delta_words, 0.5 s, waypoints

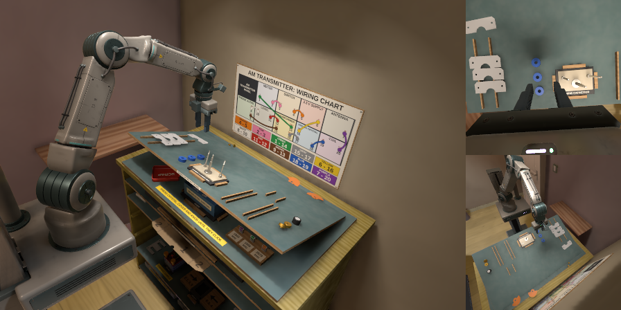R -81 591 1072, -2 100 -1, 70 1 -71, 40. Base. Camera 1700, 4 56 83, 100 -7 0

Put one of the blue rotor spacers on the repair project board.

R down 122 away 34 tipaway 1 tipright 1 B500500500
